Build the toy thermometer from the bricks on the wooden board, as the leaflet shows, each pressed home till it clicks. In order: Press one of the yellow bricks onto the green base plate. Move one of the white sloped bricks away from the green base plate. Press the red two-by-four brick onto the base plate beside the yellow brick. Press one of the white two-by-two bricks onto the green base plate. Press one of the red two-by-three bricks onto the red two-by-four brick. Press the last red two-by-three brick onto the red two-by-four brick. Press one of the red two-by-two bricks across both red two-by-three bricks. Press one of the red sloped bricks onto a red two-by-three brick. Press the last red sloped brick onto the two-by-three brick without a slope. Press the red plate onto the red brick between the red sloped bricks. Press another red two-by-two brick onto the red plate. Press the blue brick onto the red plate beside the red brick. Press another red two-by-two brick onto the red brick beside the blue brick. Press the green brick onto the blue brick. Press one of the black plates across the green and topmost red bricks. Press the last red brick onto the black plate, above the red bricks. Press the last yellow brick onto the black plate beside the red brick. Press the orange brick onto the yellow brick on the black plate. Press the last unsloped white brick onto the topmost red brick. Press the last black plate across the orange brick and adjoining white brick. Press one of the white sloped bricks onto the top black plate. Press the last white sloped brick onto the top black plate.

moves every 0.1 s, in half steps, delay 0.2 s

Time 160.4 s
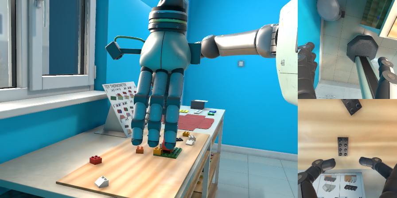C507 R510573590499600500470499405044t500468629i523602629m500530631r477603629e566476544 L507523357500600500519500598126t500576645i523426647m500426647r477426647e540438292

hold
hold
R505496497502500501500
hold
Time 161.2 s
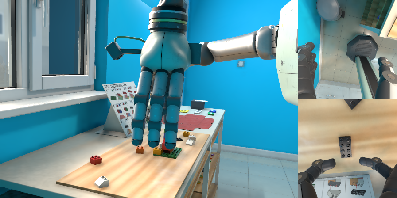C507 R509577592500600500464500407044t500468629i523602629m500530631r477603629e558484537 L507523357500600500519500598126t500576645i523426647m500426647r477426647e540438292

hold
R506496496
hold
hold
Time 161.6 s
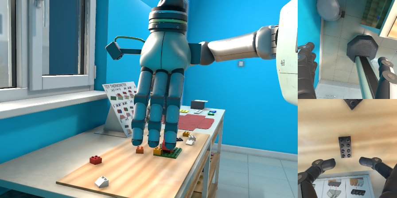C507 R510577592500600500464500407044t500468629i523602629m500530631r477603629e558484537 L507523357500600500519500598126t500576645i523426647m500426647r477426647e540438292

R506526500
R510552501500498500500
R508556501
R504542499
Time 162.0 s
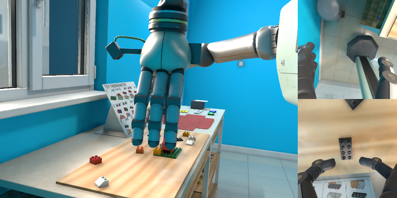C507 R510581592500600500464500407044t500468629i523602629m500530631r477603629e558485536 L507523357500600500519500598126t500576645i523426647m500426647r477426647e540438292

R501528496
R503520497
R503512497
R503506497
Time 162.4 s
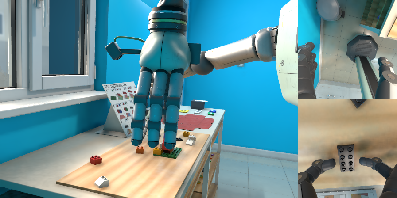C507 R511591592500600500464500407044t500468629i523602629m500530631r477603629e556494533 L507523357500600500519500598126t500576645i523426647m500426647r477426647e540438292

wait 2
R503498499t500503500m500499500
R503496499t500506500m500495500
hold
Rt500505500
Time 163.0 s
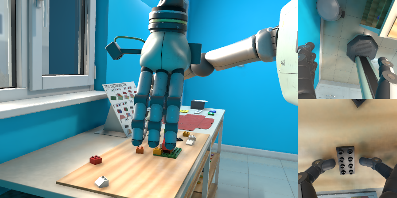C507 R511592592500600500464500407043t500469629i523602629m500530630r477603629e556496532 L507523357500600500519500598126t500576645i523426647m500426647r477426647e540438292

Rm500496500
Rt500503500m500496501
Rm500496501
Rt500503500m500495500
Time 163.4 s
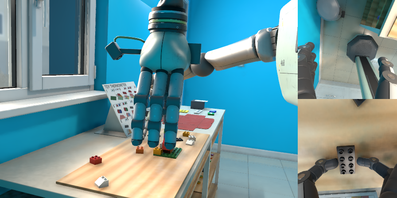C507 R511592592500600500464500407033t500474629i523602629m500525630r477603629e556495532 L507523357500600500519500598126t500576645i523426647m500426647r477426647e540438292

Rt500503500m500495500
Rt500502498m500494497
Rt500510494i500495504m500483490r500497502
R503496497t500516490i500494505m500473482r500494505
R505492497t500515492i500494505m500475485r500493505
R505486497t500517491i500494505m500473484r500494505
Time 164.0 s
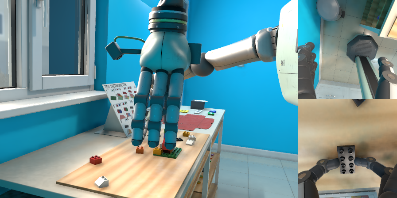C507 R511592592500600500464500407026t500477628i523602630m500520630r477602630e556495532 L507523357500600500519500598126t500576645i523426647m500426647r477426647e540438292

R504480495t500518490i500494505r500494505
R504476495t500519489i500493505m500473483r500493505
R504472495t500520488i500493504m500472482
R504466495500498500500
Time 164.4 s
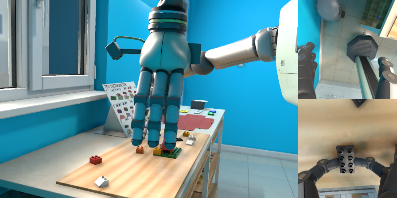C507 R511589593500600500464500407025t500476630i523595636m500519630r477595636e556493533 L507523357500600500519500598126t500576645i523426647m500426647r477426647e540438292

R508456490500492500500t500520487i500494504m500471480r500494503
R511446480500482500500i500493504r500494504
R514436465500468500500t500521486i500493504r500493504
R515428448500456500500i500496502r500494503
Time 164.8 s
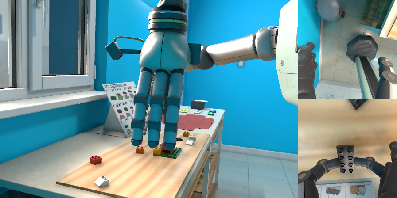C507 R511584592500600500466500406025t500477630i523588640m500519630r477589640e558487537 L507523357500600500519500598126t500576645i523426647m500426647r477426647e540438292

R516428432501446498500i500497501r500498501
R518436420499438497500i500497501r500498501
R519442410499434497500r500498501e556458523
R521446404498434499500e547456516
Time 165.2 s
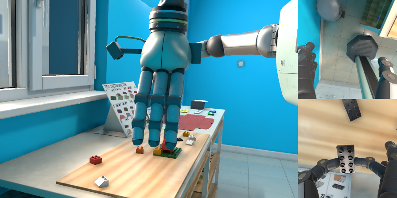C507 R513567582499600501498501400025t500477630i523581644m500519630r477581644e576473549 L507523357500600500519500598126t500576645i523426647m500426647r477426647e540438292

R522452400498434499500e537466510
R522462400499434497500e526478504
R522466396499432497500e518480502
R524472396499434497500e509476499
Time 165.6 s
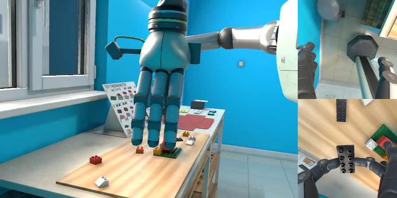C507 R517557565499600501541501409025t500477630i523579645m500519630r477579645e588464553 L507523357500600500519500598126t500576645i523426647m500426647r477426647e539437293

R522484394498434499500e503480499
R522502400498440499500
R519518422499452497500
R511532453499468497500
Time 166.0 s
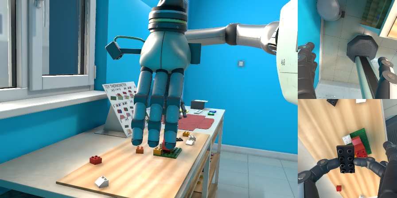C507 R522550540499600501584501446025t500477630i523579645m500519630r477579645e592460554 L507523357500600500519500598126t500576645i523426647m500426647r477426647e539438293

R505526478498484499500
R503512492
hold
R503498499
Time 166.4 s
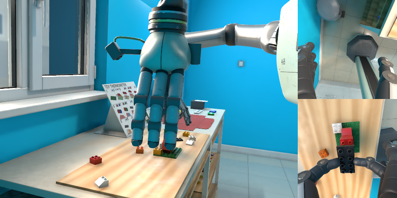C507 R525555529500600500595500470025t500477630i523579645m500519630r477579645e590461553 L507523357500600500519500598126t500576645i523426647m500426647r477426647e539438293

hold
hold
hold
R499498502
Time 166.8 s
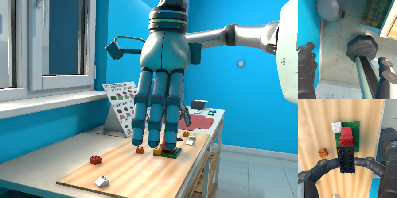C507 R525555528500600500595500470025t500477630i523579645m500519630r477579645e590461553 L507523357500600500519500598126t500576645i523426647m500426647r477426647e539438292

hold
hold
R502502501501500503500
R504512499503498505500
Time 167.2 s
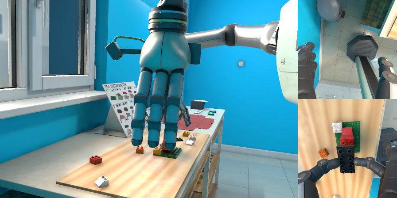C507 R524555529500600500595500470025t500477630i523579645m500519630r477579645e590461553 L507523357500600500519500598126t500576645i523426647m500426647r477426647e539438292

R508522501504498508500
R508524501
R504520499501500503500
R501514498
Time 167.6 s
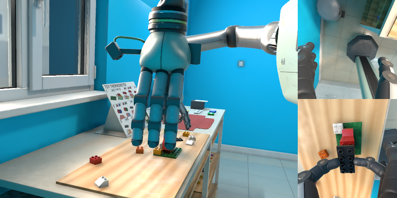C507 R525558529497600502596504471025t500477630i523579645m500519630r477579645e592463554 L507523357500600500519500598126t500576645i523426647m500426647r477426647e539438292

R501510498
R501504496
R501500496t500521485i500499501m500471481
R500500500
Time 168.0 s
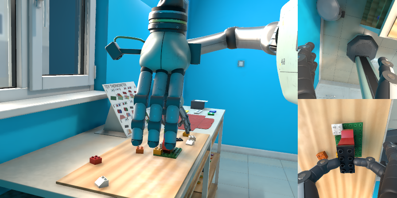C507 R525562529496600502596504471025t500477630i523579645m500519630r477579645e591464554 L507523357500600500519500598126t500576645i523426647m500426647r477426647e539438292

R499500502
R501500503
R505500504
R506500500
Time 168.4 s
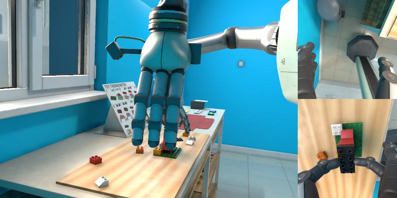C507 R525562529496600502596505471025t500477629i523578645m500520631r477579645e591464554 L507523357500600500519500598126t500576645i523426647m500426647r477426647e539438293

R508502496
R504502495
R500504494
R499518496
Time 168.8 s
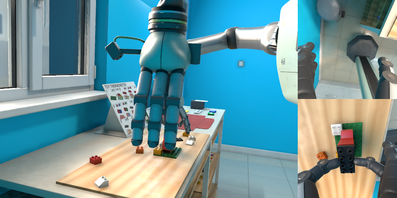C507 R525562529496600502596505471025t500477629i523578646m500520631r477579645e592464554 L507523357500600500519500598126t500576645i523426647m500426647r477426647e539438292

R501530498
R503528499
R504524499t500519489m500469480
hold
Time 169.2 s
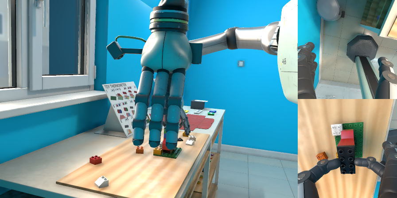C507 R525564529495600502595505471025t500478628i523578646m500521629r477579645e591465554 L507523357500600500519500598126t500576645i523426647m500426647r477426647e539438293

hold
R503512499t500515493m500475488
R503504499t500505498m500490497
R503502499t500500499m500499501e496494499
Rt500499500m500501500e496494499
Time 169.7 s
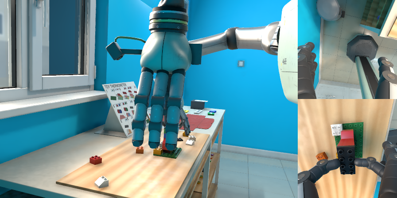C507 R525564529495600502595505471026t500477628i523578646m500520629r477579645e591465554 L507523357500600500519500598126t500576645i523426647m500426647r477426647e539438293

hold
Rt500498500m500501500
Rt500496500m500503500
Rt500492502i500508496m500507501r500508496
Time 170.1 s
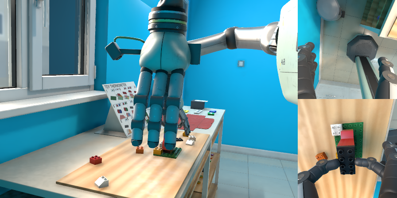C507 R525564529496600502596505471027t500476627i523578646m500521629r477579645e591464554 L507523357500600500519500598126t500576645i523426647m500426647r477426647e539438293

R503492499t500490503i500514492m500510501r500514492
R503482499t500494501i500517489m500506501r500517489
R503474499t500498500i500516489r500515489
R499470496i500512491r500511492
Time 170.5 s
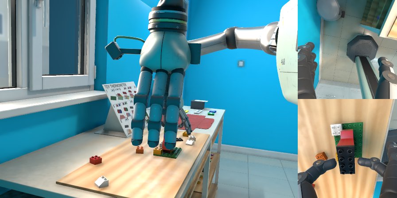C507 R525563529496600502596505471042t500469629i523586641m500529630r477588640e591464554 L507523357500600500519500598126t500576645i523426647m500426647r477426647e539438292

R487464489500502500500i500508494r500507494
R471464480500504500500i500505496r500504497
R444474465500508500500r500502498
R425486452499512497500
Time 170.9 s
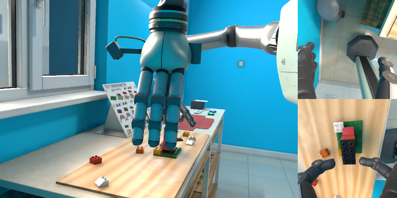C507 R523556528496600502595505470044t500468628i523600631m500530630r477601631e591462554 L507523357500600500519500598126t500576645i523426647m500426647r477426647e539438292

R418498448499512497500e403480455
R413504446500514500500r500503498
R416510447500514500500
R416514447497514501500r500503497
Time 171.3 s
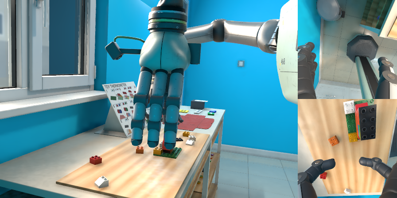C507 R506555518497600502592503462044t500468628i523603629m500530630r477599632e574458547 L506523357500600500519500598126t500576645i523426647m500426647r477426647e539438293

R418518450497514501500
R420520450500514500500
R420524450500514500500
R420528450500514500500
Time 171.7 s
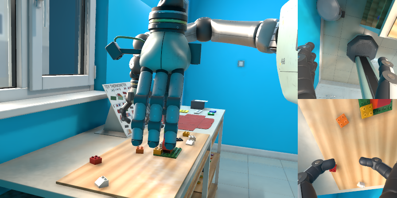C507 R487559506498600501588502452044t500468628i523603629m500530630r477603629e555460534 L507523357500600500519500598126t500576645i523426647m500426647r477426647e539438292

R421532451500514500500
R423536452500514500500
R426542457499512502500
R437546462499510502500e453552381
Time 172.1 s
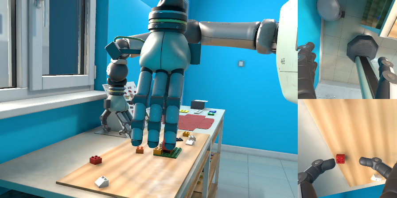C507 R469566495500600500582500442044t500468628i523603629m500530630r477603629e539466515 L507523357500600500519500598126t500576645i523426647m500426647r477426647e539438292

R458542475499508502500e468550399
R475532487501506503500e484542427
R492518497e492526461
Re497514484
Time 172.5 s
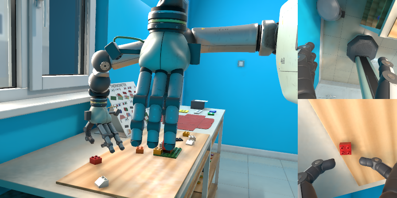C507 R457576487501600500577499436044t500468628i523603629m500530630r477603629e528477491 L506523356500600500519500598126t500576645i523426647m500426647r477426647e539437292

hold
hold
R506500502
hold
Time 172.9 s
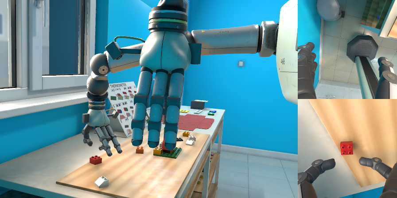C507 R456578487500600500577500436044t500468628i523603629m500530630r477603629e528479487 L507523357500600500519500598126t500576645i523426647m500426647r477426647e540438292

R508500503
R509498503
R509498503
hold
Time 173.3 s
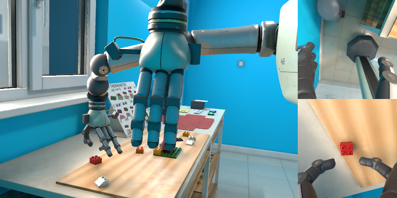C507 R456578487500600500577500436044t500468628i523603629m500530630r477603629e528479488 L507523357500600500519500598126t500576645i523426647m500426647r477426647e540438292

hold
R504502501
R503520505
R502540507t500503500m500499500
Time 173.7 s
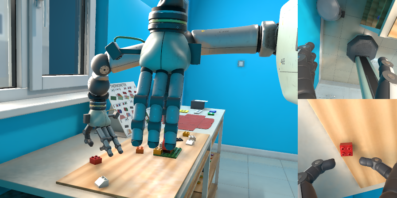C507 R457578487500600500577500436044t500468628i523603629m500530630r477603629e528479489 L507523357500600500519500598126t500576645i523426647m500426647r477426647e540438292

R501542504t500506500m500495500
R501532503
R504522501t500505500m500495500
R506514502m500495500
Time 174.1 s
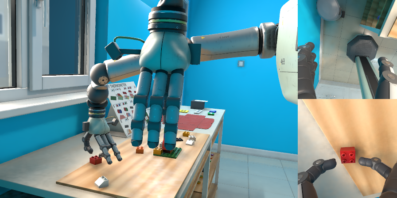C507 R456585488500600500576500436041t500470629i523603629m500529630r477603629e528486483 L507523357500600500519500598126t500576645i523426647m500426647r477426647e540438292

Rt500503500m500496500
Rm500501500
R506498502t500503500
Rt500503500
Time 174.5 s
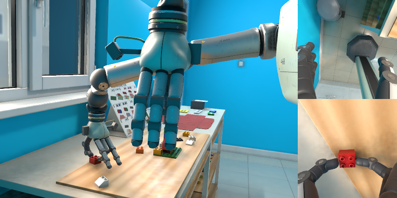C507 R456589488500600500576500436030t500475629i523603629m500523630r477603629e528490480 L507523357500600500519500598126t500576645i523426647m500426647r477426647e540438292

Rt500503500
Rt500502499m500494499r500499501
Rt500509495i500497503m500482492r500495504
Rt500515491i500494505m500472484r500494505
R506494502t500518490i500494505m500472482r500494505
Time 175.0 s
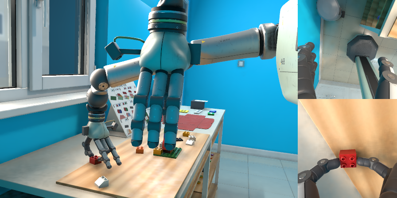C507 R456589488500600500576500436029t500478629i523603629m500525630r477603629e528490480 L507523357500600500519500598126t500576645i523426647m500426647r477426647e540438292

R506488502t500519489i500494505m500471482r500494505
R508478501t500520488i500494505r500494505
R510470501i500494505r500493505
R520460509t500521486i500494504r500493504
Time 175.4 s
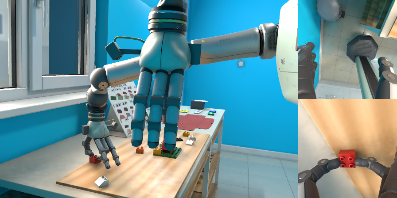C507 R456588488500600500576500436025t500478629i523597634m500521629r477596634e528489481 L507523357500600500519500598126t500576645i523426647m500426647r477426647e540438292

R534450518498498499500i500496503r500493504
R553440532498492499500i500497502m500472483r500493504
R570436542500488500500i500496502r500493504
R581438548500486500500i500498501r500493504
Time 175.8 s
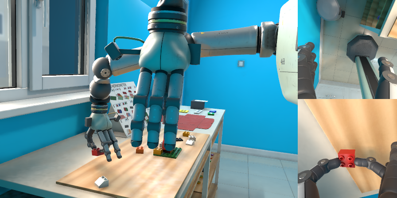C507 R459580490500600500577500436025t500478630i523590639m500520629r477588640e529479494 L506523356500600500519500598126t500576645i523426647m500426647r477426647e540438292

R585444549499486497500i500498501
R587452550499486497500i500496502m500472482r500496502
R586454552499486497500
R586458552499486497500
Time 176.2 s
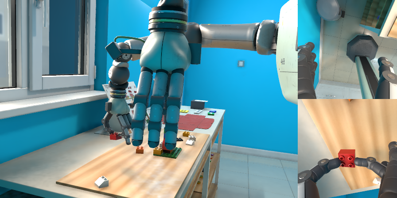C507 R474566500499600501583501444025t500478630i523587641m500521630r477581644e542467520 L507523357500600500519500598126t500576645i523426647m500426647r477426647e540438292

R588460552499484497500i500496502e571468559
R588464552499484497500
R587464554501486498500
R589468557501486498500e584482547
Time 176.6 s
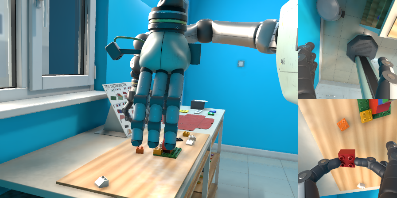C507 R493556512499600500589501454025t500478630i523583643m500521630r477579645e559460537 L507523357500600500519500598126t500576645i523426647m500426647r477426647e540438292

R591474555499486497500t500521485i500498501r500499500e589480542
R592484554499486497500e589496538
R584494551501488498500e580510531
R563508540500492500500e562520523
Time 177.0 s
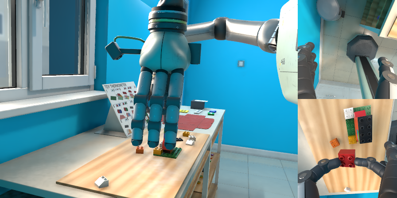C507 R512549524499600500593501464025t500478630i523580644m500521630r477578645e579455548 L507523357500600500519500598126t500576645i523426647m500426647r477426647e539438292

R537520523500496500500e532516511
R518516508501498498500e506506502
R504504501e496506501
Re494504500
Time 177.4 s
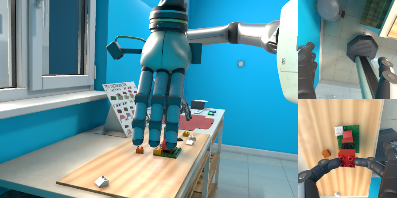C507 R526551533499600500595501470025t500478630i523579645m500521630r477577645e594459554 L507523357500600500519500598126t500576645i523426647m500426647r477426647e539438292

hold
R503500499
R503504497503500509500
R501508496505498516500m500472483
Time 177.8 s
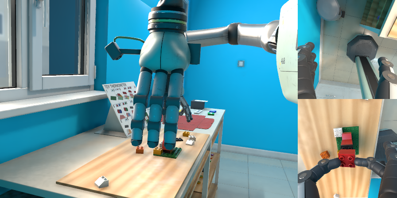C507 R526552533500600500596500471025t500478630i523579645m500521630r477577645e594460554 L507523357500600500519500598126t500576645i523426647m500426647r477426647e539437293

R501510496506498519500
R501510496506500519500
R503512497
R503516499
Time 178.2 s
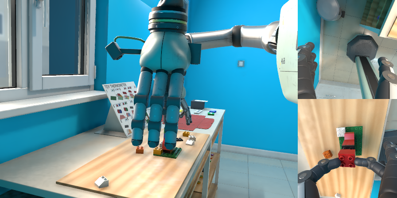C507 R526554533490599503595510472025t500478630i523579645m500521630r477577645e599462555 L507523357500600500519500598126t500576645i523426647m500426647r477426647e539438292

R500514500
R501510498
R501506496
R502502494
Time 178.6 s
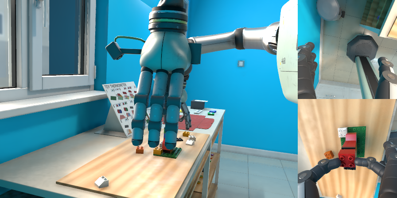C507 R526557533486599505595515472025t500478630i523579645m500521630r477577645e601464556 L507523357500600500519500598126t500576645i523426647m500426647r477426647e539438293

R506500496
R507502498
R505502504
R503502505500500500500
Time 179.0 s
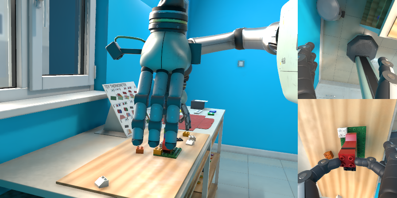C507 R526558533485599505595515472025t500478630i523579645m500521630r477577645e601465556 L507523357500600500519500598126t500576645i523426647m500426647r477426647e539438293

R499502502
R498502499
R499502497
R501504496
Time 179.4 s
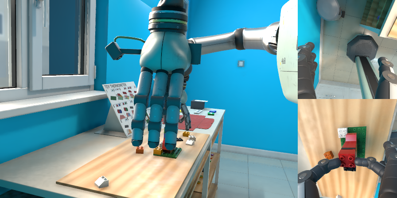C507 R526558533485599505595516472025t500478630i523579645m500521630r477577645e601465556 L507523357500600500519500598126t500576645i523426647m500426647r477426647e539438292

R503514499
R504522501
R504518501
Rt500519487m500471481
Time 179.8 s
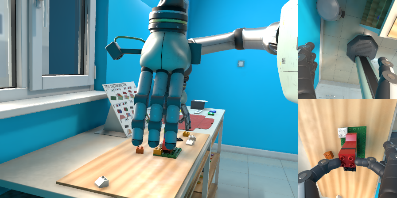C507 R526558533485599505595516472025t500478630i523579645m500521630r477577645e601465556 L507523357500600500519500598126t500576645i523426647m500426647r477426647e539437293

hold
hold
R504506501t500511495m500484493
R504498501t500500501m500499501
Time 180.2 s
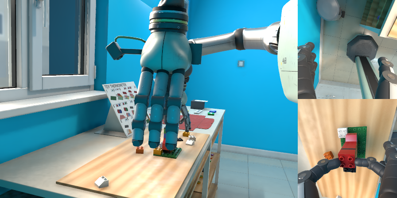C507 R526559533485599505595516472025t500478629i523579645m500521629r477577645e601465556 L507523357500600500519500598126t500576645i523426647m500426647r477426647e539437293

R502496501m500500501
Rt500499500m500501500
Rm500502500
Rt500498500m500502500
